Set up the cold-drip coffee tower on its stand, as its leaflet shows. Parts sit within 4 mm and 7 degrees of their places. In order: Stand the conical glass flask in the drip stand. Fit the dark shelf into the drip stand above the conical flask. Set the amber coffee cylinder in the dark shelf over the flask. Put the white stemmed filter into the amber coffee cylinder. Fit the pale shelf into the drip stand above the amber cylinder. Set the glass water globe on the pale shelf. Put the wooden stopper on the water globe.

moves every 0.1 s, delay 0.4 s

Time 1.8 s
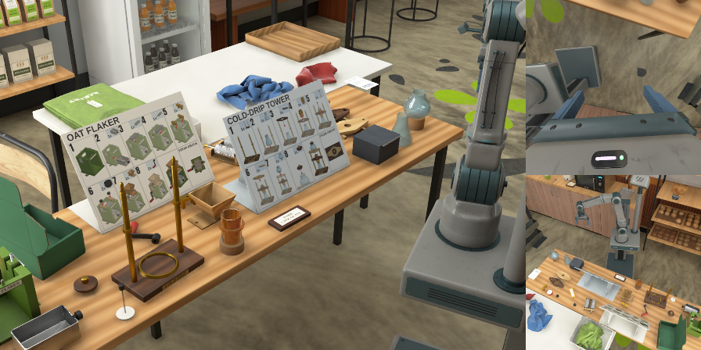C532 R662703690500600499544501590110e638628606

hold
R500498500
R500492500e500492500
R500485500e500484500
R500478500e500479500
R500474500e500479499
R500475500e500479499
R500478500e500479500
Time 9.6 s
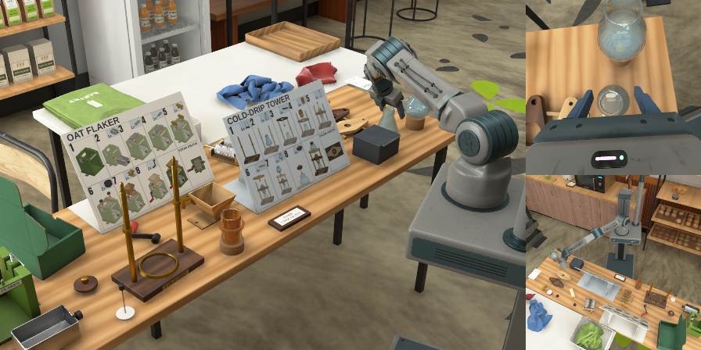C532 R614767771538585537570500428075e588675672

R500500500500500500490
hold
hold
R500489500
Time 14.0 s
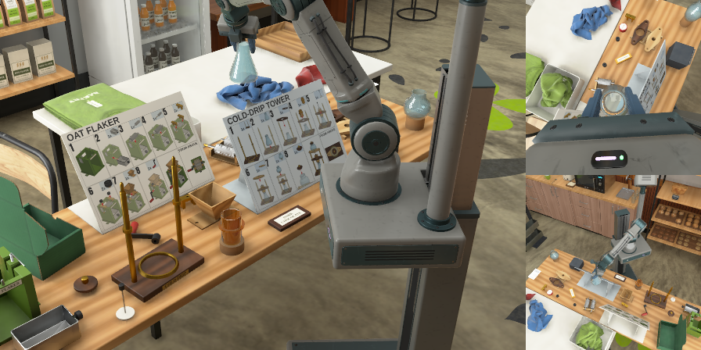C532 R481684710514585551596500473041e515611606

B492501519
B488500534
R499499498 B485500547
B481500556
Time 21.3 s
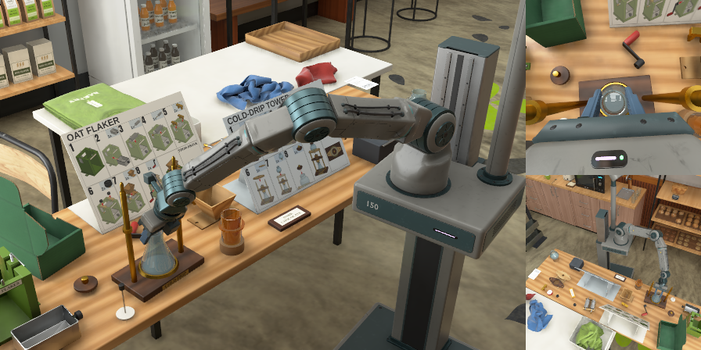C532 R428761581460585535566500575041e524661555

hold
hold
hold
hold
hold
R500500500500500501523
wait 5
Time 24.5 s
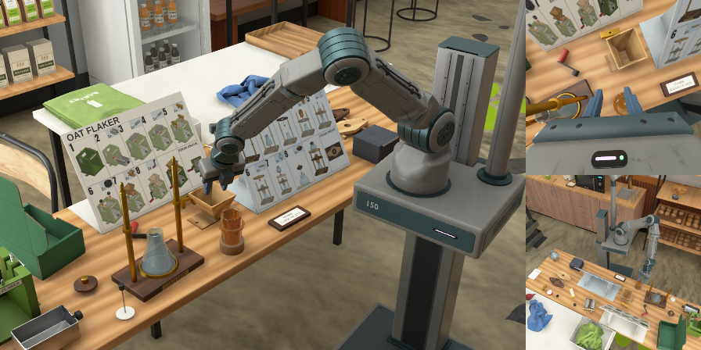C532 R468743611479589540589501545038e541631561

hold
hold
B494500501
B483500502
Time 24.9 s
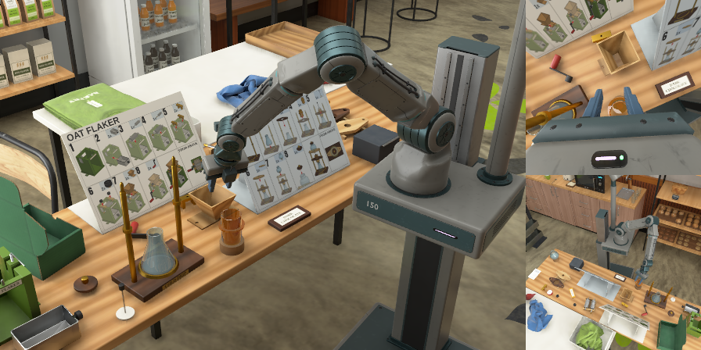C532 R470744614481590540591501541038e539630563

B471500504
B460500505
B451500507
B443500508
B437499509
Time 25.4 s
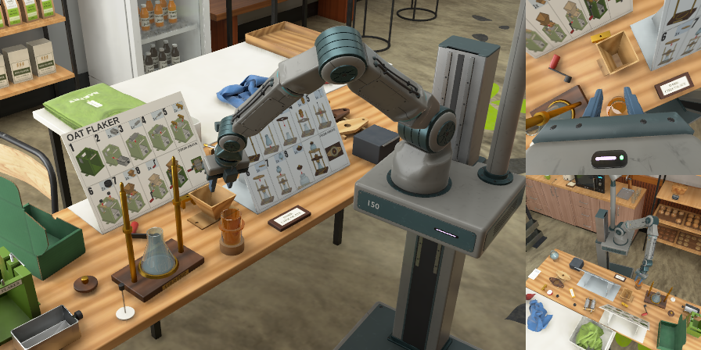C532 R471745616481590540591500542038e541631565

B433499509
B433499508
B434500507
B438500508
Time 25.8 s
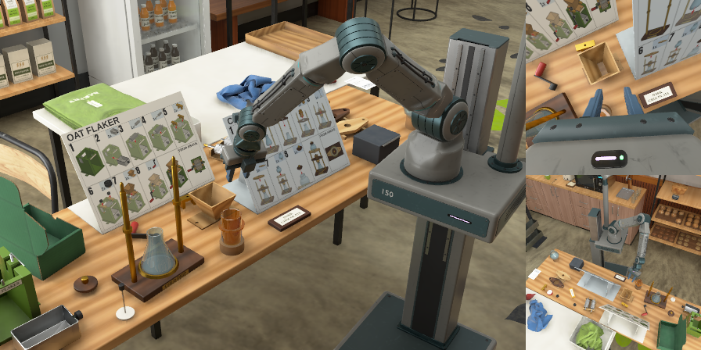C532 R483744629480590540590500543038e554631580

B443500508
B451500508
B460500506
B472500504
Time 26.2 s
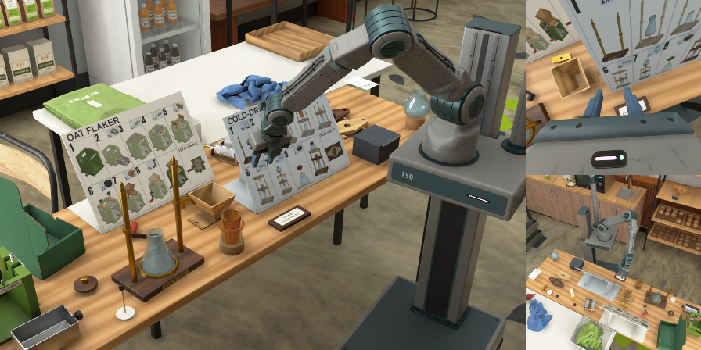C532 R500744649479590539589500546038e571630601

B484500502
R499501499
hold
hold
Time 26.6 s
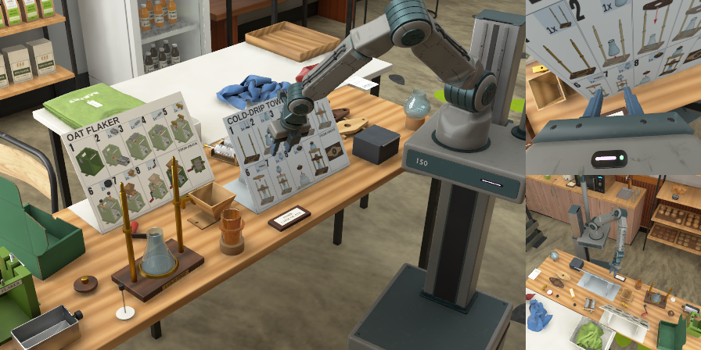C532 R513744664478590539588501547038e585630617

hold
hold
hold
R504494509499503499500
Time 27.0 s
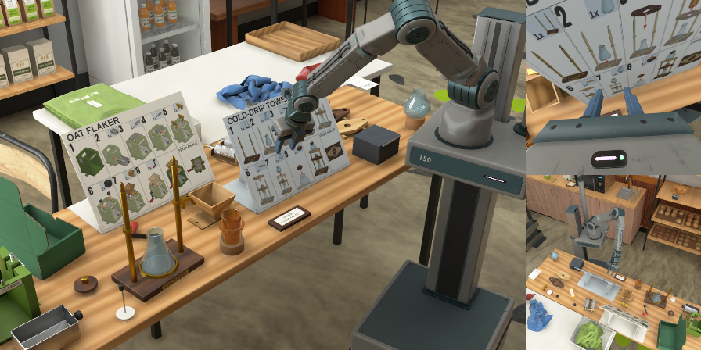C532 R515744667478590539588501548038e587631621

R510487519499506499500
R515480531498509499500
R519475537497512499500
R521472541496513499500
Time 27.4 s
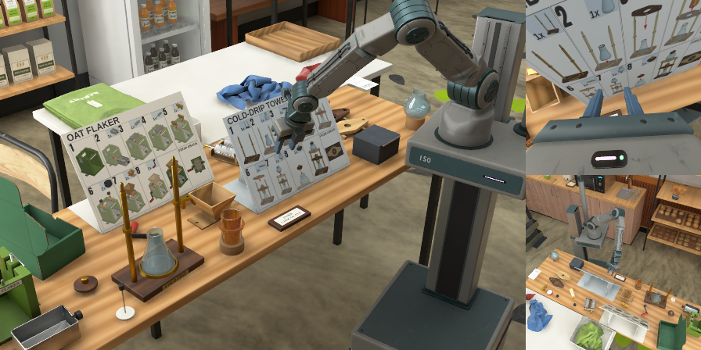C532 R515744667478590539588500548038e587631620

R522471543496513498500
R522471544497514498500
R521471544497514499500
R521472544497514499500
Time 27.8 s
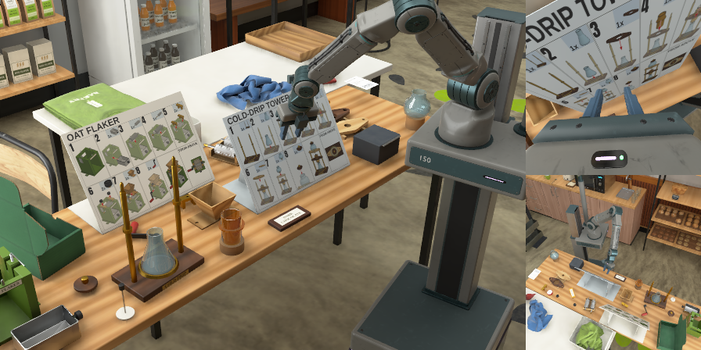C532 R520737678485591538593500536038e589624627

R522474545496515499500
R522477546496515500500
R522479547497515500500
R522483548497516500500
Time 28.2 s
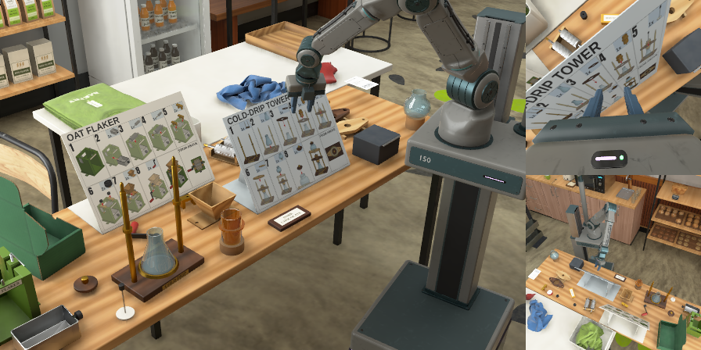C532 R529724697494593536599500517038e593616638

R521488549496517500500
R521494551496517501500
R520500552496517501500
R518507551497517501500
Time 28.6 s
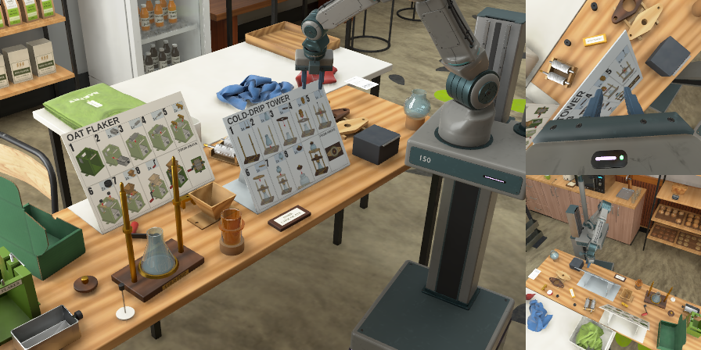C532 R538714716501595531600500495038e595612649

R516514551497517501500
R514521549497517502500
R512526547497517502500
R509531544497517502500
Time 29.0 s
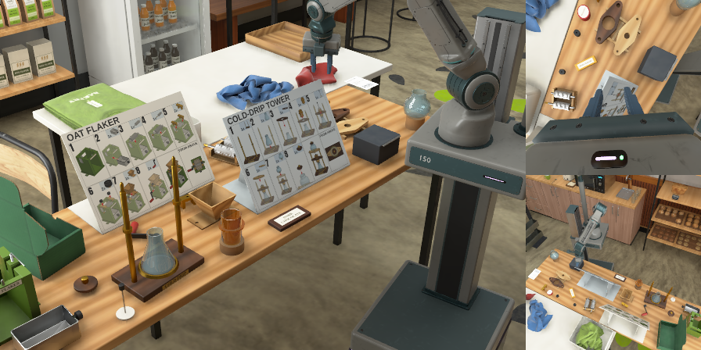C532 R547711738507597524596500471038e590614661

R506534543498516502500
R505537541498516503500
R504538540498516503500
R503539539498515503500
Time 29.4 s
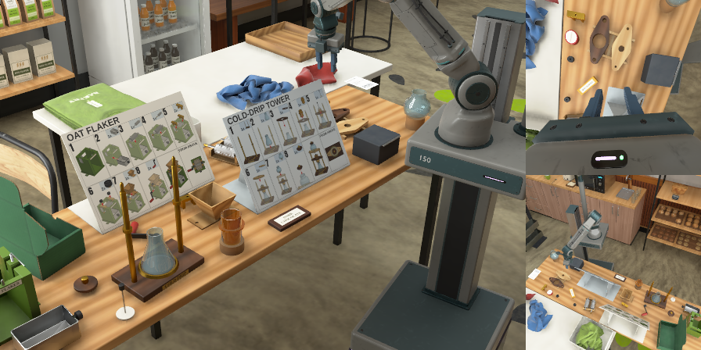C532 R553719759511598517585500448038e580623677

R502540538498515503500
R502541537499515503500
R502541537499515503500
R501540536499514503500
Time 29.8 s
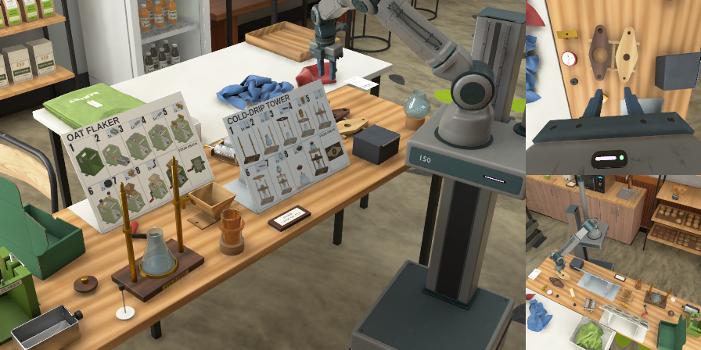C532 R555735776511599510570500429038e572637695

R501537534500514503500
R500529526500511502500
R499519518500507502500
R499509509
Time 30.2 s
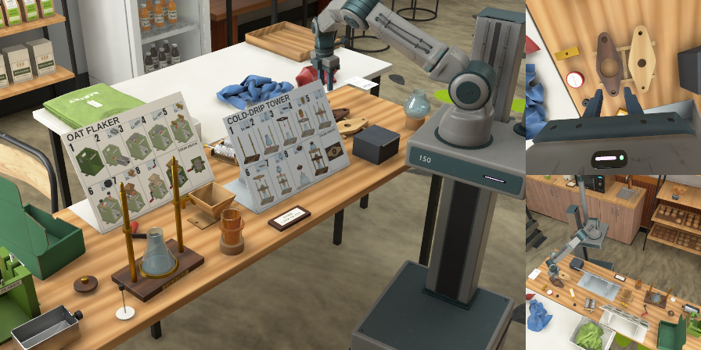C532 R556753792509599505553499415038e570655713

R500502503501501501500
hold
hold
R500500500500500500500
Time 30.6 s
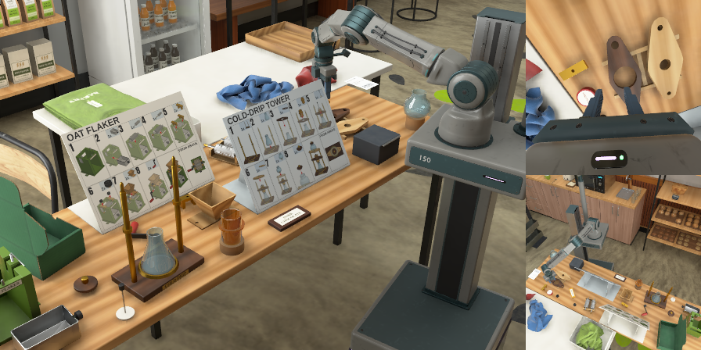C532 R556766804507600502539499408038e573670725

hold
hold
R501511500
R502523500
R503534500
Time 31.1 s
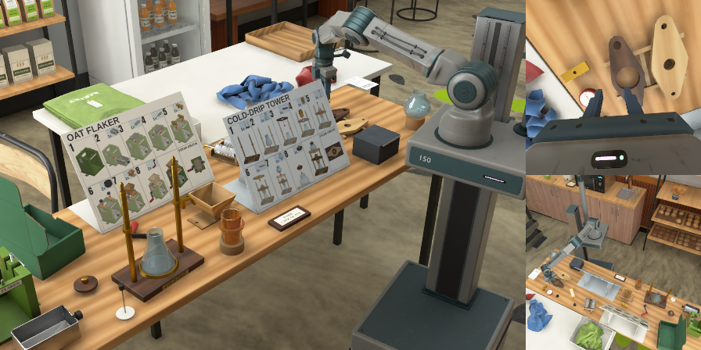C532 R556766804506600503538500407038e574670725

R504536501
R504533501
R503524501500500500500
R502513500
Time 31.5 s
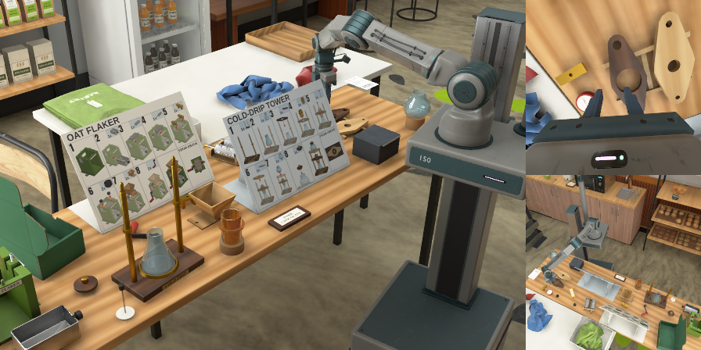C532 R556773804506600503538500407038e574673726

hold
R500500500
hold
hold
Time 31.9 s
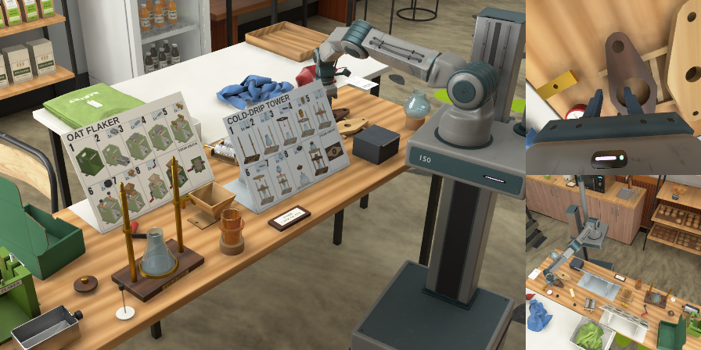C532 R558785805507600502538500407038e574682729

R500500500500500500462
hold
hold
hold
hold
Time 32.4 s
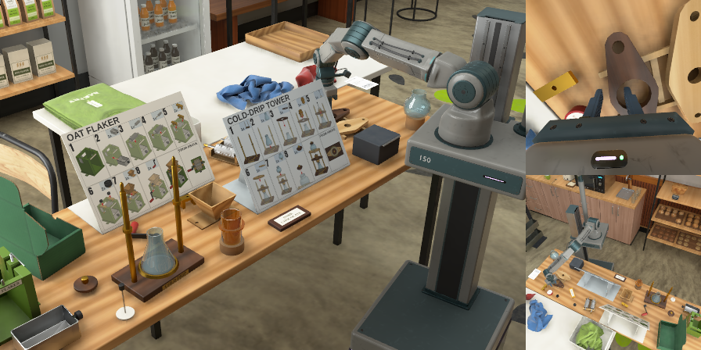C532 R558785805507600503538500407033e574683729

hold
R500489500
R500477499
R501466495500496500500
R503463489500492500500
R503461481500487500500
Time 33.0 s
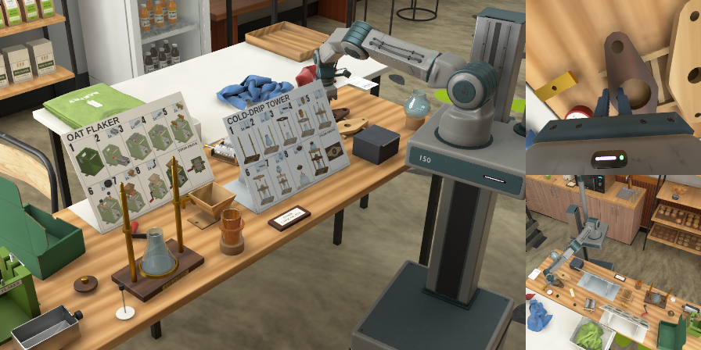C532 R558785805507600502538500407013e574683729

R504462474500482500500
R505464470499480499500
R506466468499480499500
R506469466500480499500
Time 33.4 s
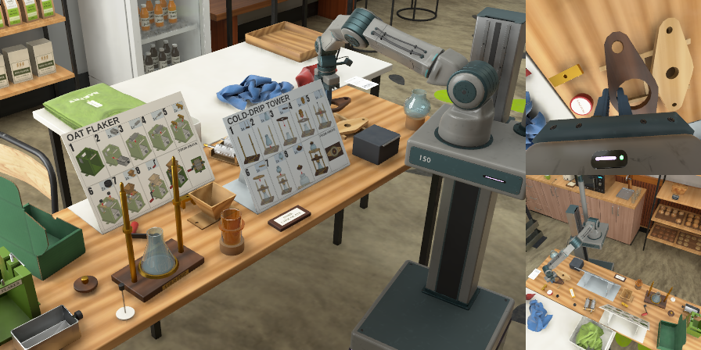C532 R559771802506600504545501411013e574672726

R505471463500481500500
R505472460499481500500
R506473459499480499500
R506475457500480499500
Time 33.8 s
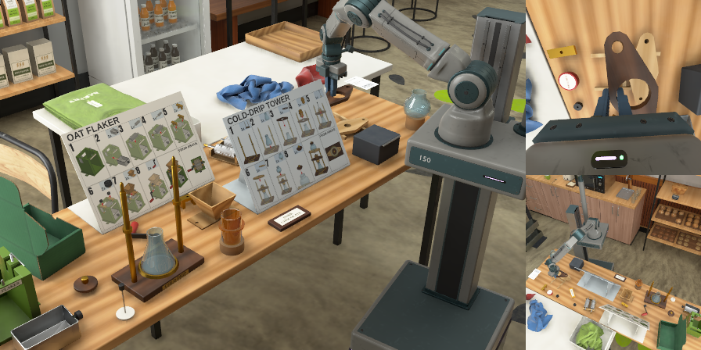C532 R561756789505600505568500427013e574652715

R505476456500480500500
R505477455499481500500
R504479454499481499500
R503480453500481499500
